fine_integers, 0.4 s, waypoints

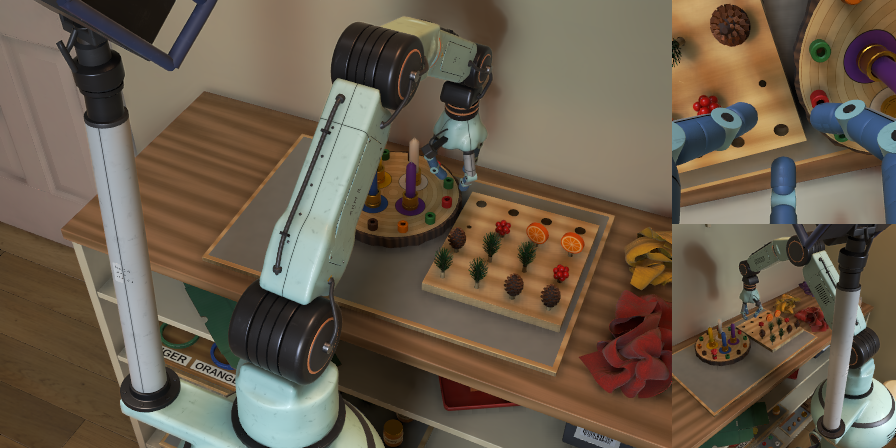R 565 -30 163, 4 1 -100, 72 69 3, 39, tips 0 -28 146, 24 14 146, -24 13 146. Base. Camera -690 -456 1258, 64 35 -68, 45 -89 -4
56496,-2990,16273,12263,28583,336,3924,0,-2782,14645,2358,1421,14637,-2402,1340,14645,0,0,0

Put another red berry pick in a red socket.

57414,-11485,11273,12315,28515,266,3900,0,-2811,14651,2329,1487,14583,-2383,1339,14605,-44,19,-1
